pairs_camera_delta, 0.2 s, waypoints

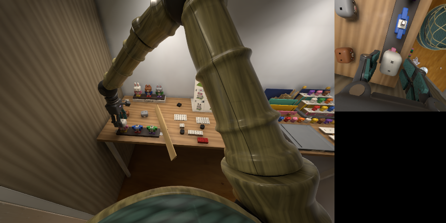R -293 58 703, 0 75 66, -7 66 -75, 62. Base. Head -16 41. Camera 1377, 0 -75 -66

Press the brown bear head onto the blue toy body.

position x=-3 y=-36 z=-18 rotation rx=+0.0 ry=-0.4 rz=-0.3 | base forward=+0 left=+0 turn_left=+0.0 | head pan=+0.2 tilt=+0.0
